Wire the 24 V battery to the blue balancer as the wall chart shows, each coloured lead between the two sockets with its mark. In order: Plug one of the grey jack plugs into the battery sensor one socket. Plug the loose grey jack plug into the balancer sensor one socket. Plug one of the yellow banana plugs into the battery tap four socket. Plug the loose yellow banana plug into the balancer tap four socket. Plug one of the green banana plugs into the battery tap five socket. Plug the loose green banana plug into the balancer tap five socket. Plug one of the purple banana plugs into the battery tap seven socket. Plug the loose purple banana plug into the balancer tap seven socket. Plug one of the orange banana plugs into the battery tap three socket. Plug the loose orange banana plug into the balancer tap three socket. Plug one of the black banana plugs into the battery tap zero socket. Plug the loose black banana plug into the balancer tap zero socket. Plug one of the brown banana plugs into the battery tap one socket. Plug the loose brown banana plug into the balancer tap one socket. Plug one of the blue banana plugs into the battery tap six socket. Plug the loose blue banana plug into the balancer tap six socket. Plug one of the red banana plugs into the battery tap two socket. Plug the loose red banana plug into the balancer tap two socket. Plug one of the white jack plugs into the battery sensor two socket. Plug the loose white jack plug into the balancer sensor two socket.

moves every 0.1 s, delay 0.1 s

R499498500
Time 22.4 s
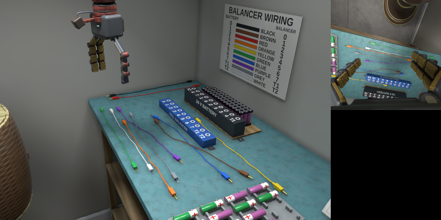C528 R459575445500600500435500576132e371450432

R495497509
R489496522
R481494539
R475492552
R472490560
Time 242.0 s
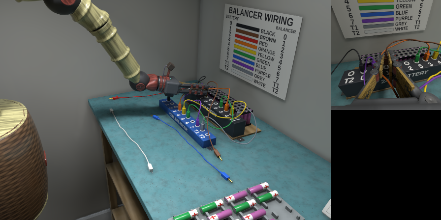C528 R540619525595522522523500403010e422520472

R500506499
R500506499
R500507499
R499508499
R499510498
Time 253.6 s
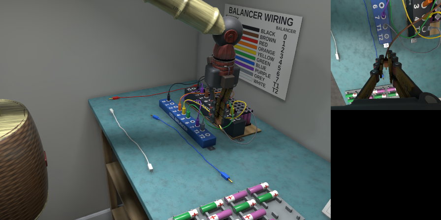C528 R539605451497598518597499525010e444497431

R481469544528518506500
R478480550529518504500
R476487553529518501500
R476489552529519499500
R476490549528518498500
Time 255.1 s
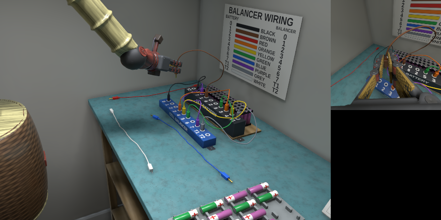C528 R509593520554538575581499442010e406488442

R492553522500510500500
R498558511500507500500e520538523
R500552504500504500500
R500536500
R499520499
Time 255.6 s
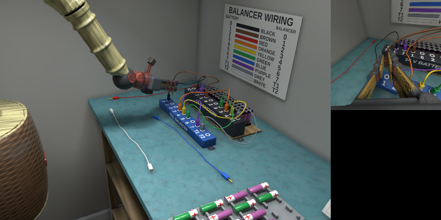C528 R507620529563538567573499432010e410506454

R498509499
R498507499
hold
hold
R501498499
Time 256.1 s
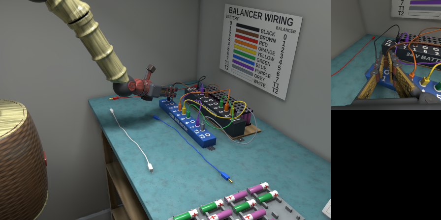C528 R507623529563538567573499432010e412509455

hold
hold
hold
hold
R497499497501500499500
R496500496503500497500
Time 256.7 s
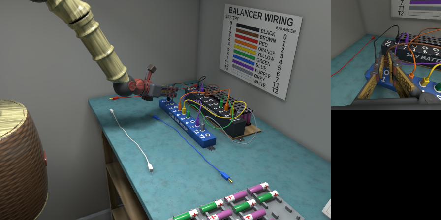C528 R507623529563538567573499432010e412509455

R496501495503500497500
R498502497
R499504498
R499504499
R499502499
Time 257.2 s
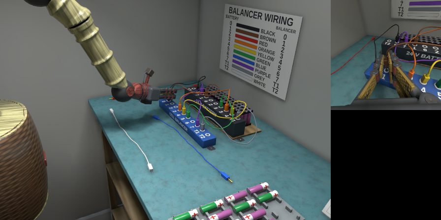C528 R506625528564534568573499432010e412512454

R499500499
R499500498
R499500498
R500501499
hold
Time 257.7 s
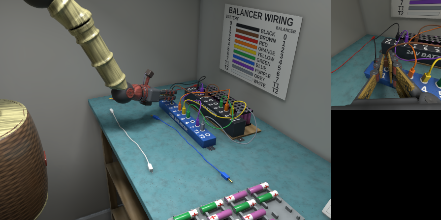C528 R506626528565534568573499432010e413513455

R499502499
R499498499
hold
hold
hold
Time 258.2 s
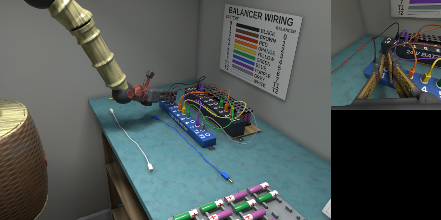C528 R506627528565534568573499432010e413513455

hold
hold
R498497499
R499496499
R500497500
R503498501501500500500
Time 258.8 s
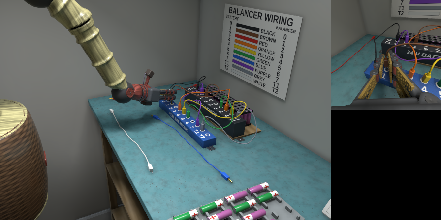C528 R506626528564534568573499432010e413512455

R502500501
R501501500
R498502497
R496502496
R495502494
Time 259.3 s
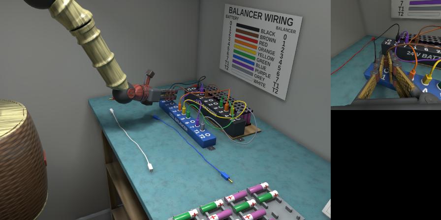C528 R507626529565533569573500432010e414513455

R494502493
hold
R498502498
R499502499
R499502500
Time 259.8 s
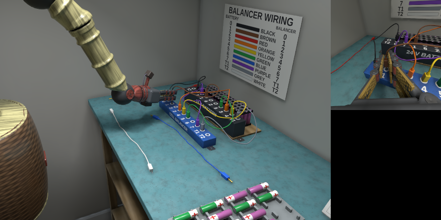C528 R506626528565533569573499432010e413513455

R499503499
hold
R498500499
hold
hold
R498501499
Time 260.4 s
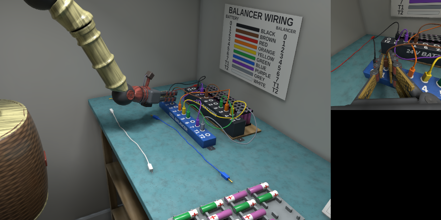C528 R506628528565533568573499431010e414514455

R498503499
R498505499
R498506499
R498506499
R498507499
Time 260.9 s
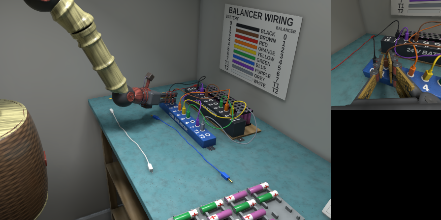C528 R506629528565533569573499432010e414515455

R498508499
R498510499
R498510498
R497511498
R497513498
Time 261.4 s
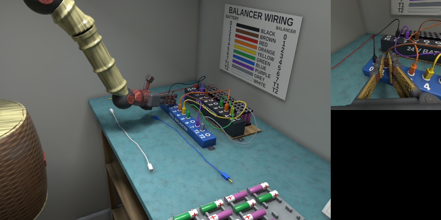C528 R506631528565532569573499432010e416517456

R497516498
R500499499500500501500
R499499499499500502500
hold
hold
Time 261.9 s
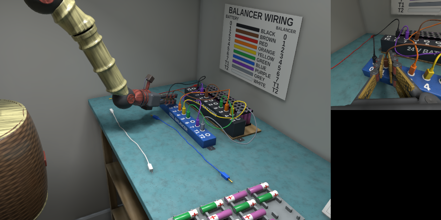C528 R506631528565533569573499432010e415517456

hold
R499499499
R498499499
R498498499500500501500
hold
Re505497504
hold
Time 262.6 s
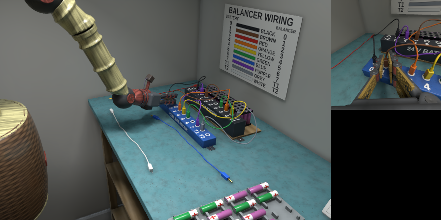C528 R506631528565533569573499432010e415516456

hold
R499498499500500500500
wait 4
R499498499500500500500
hold
hold
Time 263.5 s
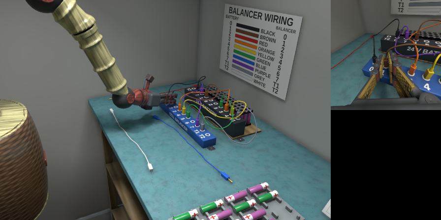C528 R506631528565533568573499431010e416516456

hold
R500498499500500500510
R500498499500500500509
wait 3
R499498498
R496496495500500501500
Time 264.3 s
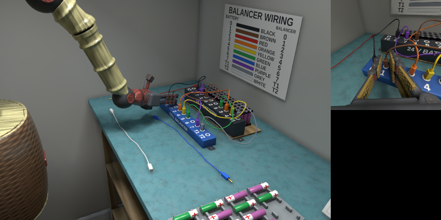C528 R506631528565533568573498431019e416516456

R488489488498500503500
R482480481497499504506
R482470480497495503500
R487469484497490503500
R495476491496484503500
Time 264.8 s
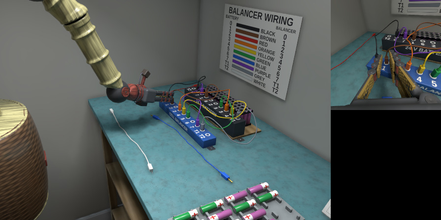C528 R500622521561539570576499434019e410503449

R500487495495481503500
R501494496494478503500
R500493497494477503500
R500493496493475503500
R500493496493473503500
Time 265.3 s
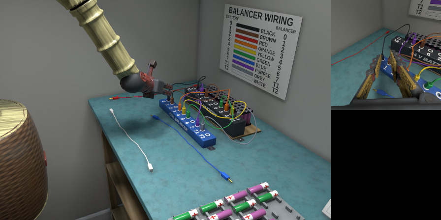C528 R499617520535547581592499461025e418498445

R500494497492471502500
R500494497491470501500
R500494498490468500500
R500494498490467499500
R499494499490467498500
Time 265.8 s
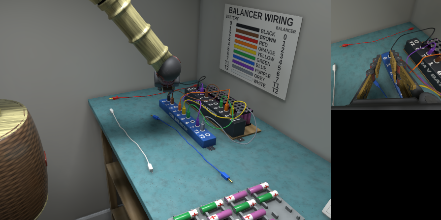C528 R500614519492559580600499510025e433498445

R498494499491467496500
R498494499491467495500
R497495499491467495500
R497494499492468494500
R496494499494468493500
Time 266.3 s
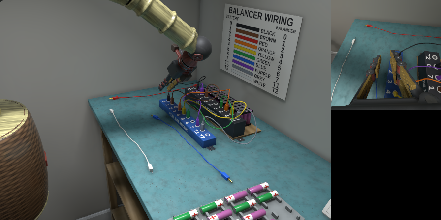C528 R500612519457572554578500563025e444506454

R496494499495467492500
R495495499495467492500
R494495499496467491500
R494495498497468491500
R494494497498468491500
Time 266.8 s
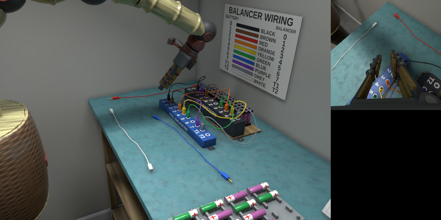C528 R498610519447583518531500595025e446512466

R495495497499468490500
R495495496500467490500
R495495496502467490500
R494496495503468491500
R495496494503468491500
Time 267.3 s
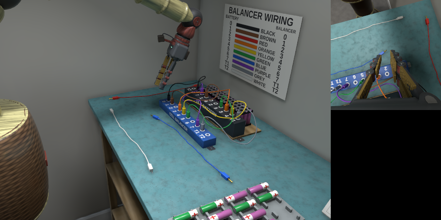C528 R496609518462592488468499595025e436504474

R495497494504468492500
R495497494505468492500
R495498493507468493500
R496497493507468494500
R497497493508468495500
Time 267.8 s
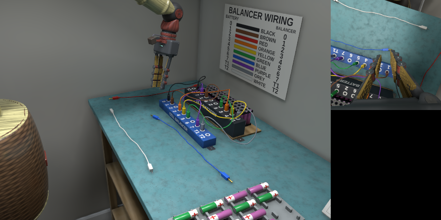C528 R494608515483597481426500567025e427495473

R497498494508468495500
R497499493509468496500
R497499493509468498500
R498499493509468499500
R500500494510468500500
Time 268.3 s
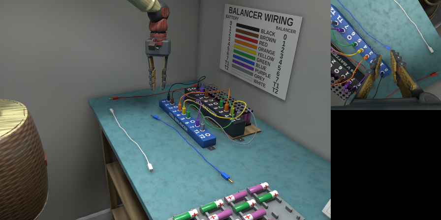C528 R492608512498600491401500516025e418486467

R499501494510468501500
R499501494509468502500
R498502494508469503500
R499503495508470504500
R499504495507472504500
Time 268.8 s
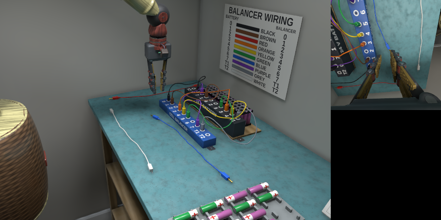C528 R492610510497600507408500461025e417483460

R498506495506476504500
R497510496504483503500
R497510496503489502500
R498506497
hold
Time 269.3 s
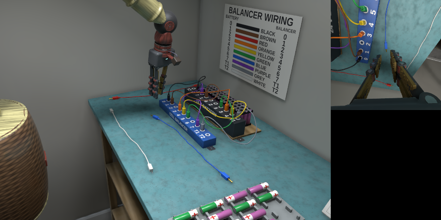C528 R491615508487598513429500429025e422487459

hold
hold
R500514498
R501530498
R501548497
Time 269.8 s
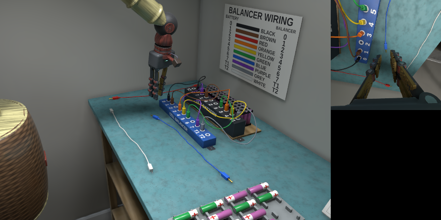C528 R491616508487598513429500429025e423488459

R503553497500500500500
R501545497
R500529498
R499513498
R498506498500500499475
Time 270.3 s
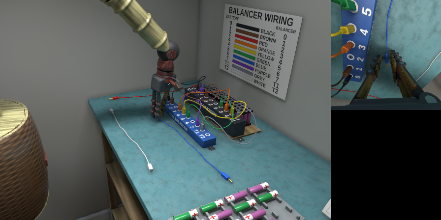C528 R493639508486598513429499429025e431501462

hold
R500500499
hold
hold
hold
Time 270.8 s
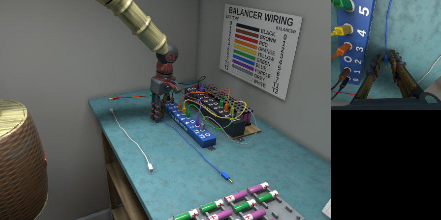C528 R492640507486598512429499429024e431502463

hold
R499499499
hold
hold
Re502509499
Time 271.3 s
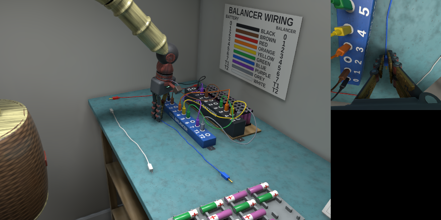C528 R492641508487598512429499429011e431502463

hold
hold
hold
R499484498
R499467499500500499500
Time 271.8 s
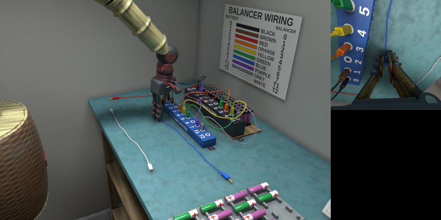C528 R492641508487598513429499429010e431503463

R500448500497498495500
R499441502492496492500
R501441505486493486500
R502447508481491480500
R505455511480489476500
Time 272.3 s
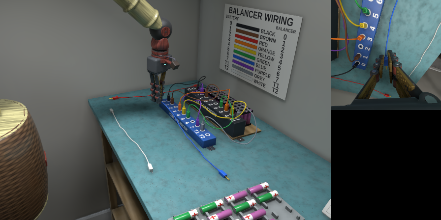C528 R492618508498600503433501426010e420488462

R507460513481488475500
R512465513482487475500
R517469513483487474500
R522474511485487473500
R524479509487487472500
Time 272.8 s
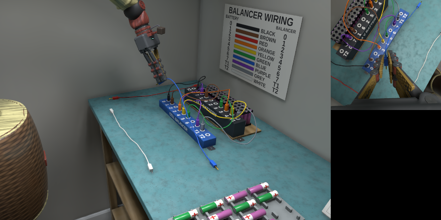C528 R499598516546585475452500412010e403482471

R526484506489487472500
R527487504490487473500
R528490501491487473500
R529492501492487473500
R531493500494487474500
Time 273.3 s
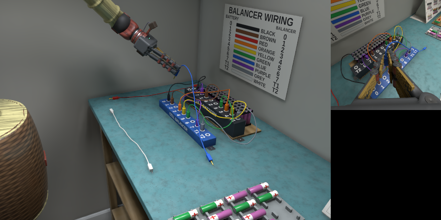C528 R512592518583550476473500404010e400492473

R534494499496486476500
R542494498498483480500
R549497497499480486500
R549513495499480492500
R542532495500483497500
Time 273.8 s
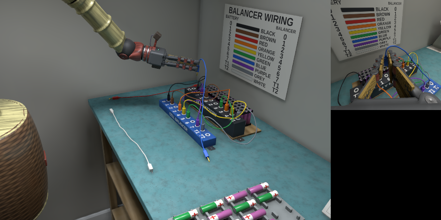C528 R534590518598519500500500400010e409506467

R527547497500488499500
R512550499500493500500
R502539500500496500500
R500523499
R500510497
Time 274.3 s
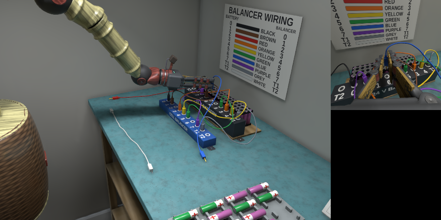C528 R544610518597518515515499401010e418520467

R499507497
R500503498
hold
hold
hold
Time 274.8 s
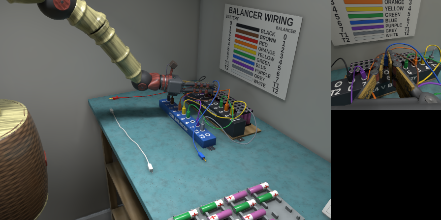C528 R544614517597518515515500401010e419522467

hold
R498499498
R498500498499500501500
R498502499
R499503499
R499504499
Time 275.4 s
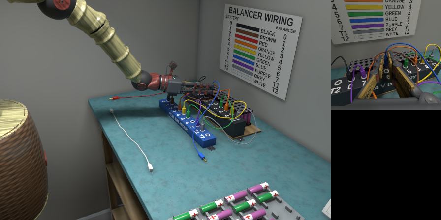C528 R543615517597519515515499401010e419522467

R500504499
R500504498
R499504498
R499504498
R499505498
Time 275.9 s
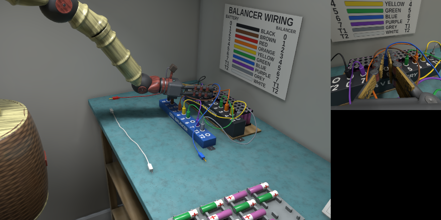C528 R544618517597518515515499401010e420525468

R498507498
R498506499
R498508499
R498507499
R498507498
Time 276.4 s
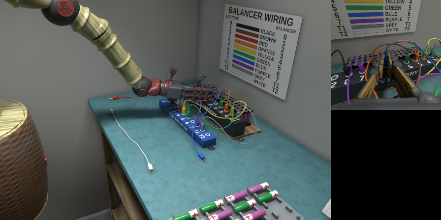C528 R544620517597518515515499401010e421527469

R498509498
R497511498
R497513498
R497515498
R497517498
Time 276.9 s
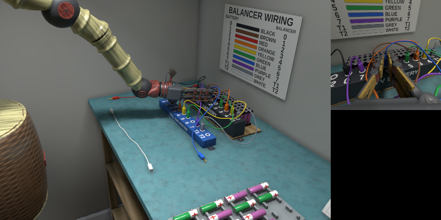C528 R544621517597517515515499401010e421529469

R496516498
R500499499500500500500
R499499499500500502500
hold
hold
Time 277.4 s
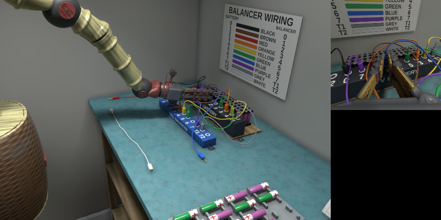C528 R544622517597518514515499401010e421529469

hold
hold
R497498498500500502500
hold
hold
R497498498
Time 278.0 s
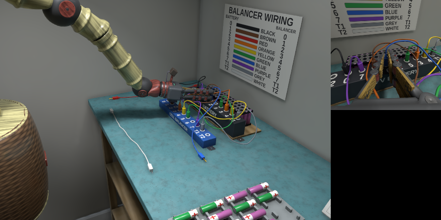C528 R544622517597519514515499401010e421527469

R499497498500500500500
hold
hold
hold
R499498498
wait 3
R499498498500500500510
R499498498500500500508
hold
hold
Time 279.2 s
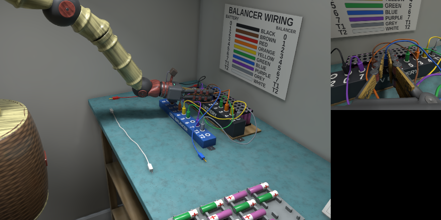C528 R544622517597518515515499401010e421527469

hold
hold
hold
R491494498
R478486496501500500521
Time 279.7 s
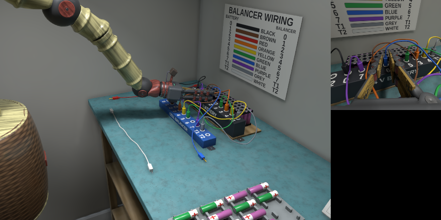C528 R544622517597519515515499401019e421527469

R470473495501502501500
R471461495501505502500
R480460496500511505500
R488472495500517509500
R494482495500520511500
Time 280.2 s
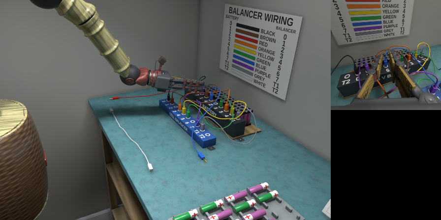C528 R532609515597521508508500400022e412513468

R496488495501522512500
R496489493502524512500
R496490492503525513500
R496491491505527513500
R498492490506529513500
